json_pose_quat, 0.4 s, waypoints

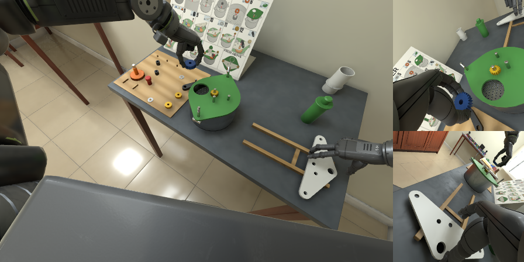R 328 -339 50, 0 0 -100, 38 92 0, 81, tips 12 -11 103, 20 90 104, 6 89 105, -8 34 55, -18 33 50. L 544 107 163, 0 1 -100, -54 84 0, 29, tips 13 -18 104, 20 -59 105, 5 -60 105, -8 -34 48, -18 -34 43. Base. Head 10 60. Camera 118 11 487, 49 9 -87, 17 -98 0
{"right": {"position": [0.328, -0.339, 0.050], "rotation": [0.002, 0.196, 0.981, 0.000], "gripper": 0.081, "thumb": [0.012, -0.011, 0.103], "index": [0.020, 0.090, 0.104], "middle": [0.006, 0.089, 0.105], "ring": [-0.008, 0.034, 0.055], "little": [-0.018, 0.033, 0.050]}, "left": {"position": [0.544, 0.107, 0.163], "rotation": [0.003, -0.282, 0.959, 0.002], "gripper": 0.029, "thumb": [0.013, -0.018, 0.104], "index": [0.020, -0.059, 0.105], "middle": [0.005, -0.060, 0.105], "ring": [-0.008, -0.034, 0.048], "little": [-0.018, -0.034, 0.043]}, "base": [0.000, 0.000, 0.000], "head": [0.176, 1.047]}

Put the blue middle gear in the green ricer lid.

{"right": {"position": [0.327, -0.339, 0.049], "thumb": [0.013, -0.011, 0.103], "index": [0.020, 0.090, 0.103], "little": [-0.018, 0.033, 0.049]}, "left": {"position": [0.464, 0.028, 0.177], "rotation": [-0.001, -0.137, 0.991, 0.002], "gripper": 0.014, "thumb": [0.014, -0.030, 0.102], "index": [0.019, -0.053, 0.104], "middle": [0.005, -0.055, 0.104], "ring": [-0.008, -0.035, 0.047]}}
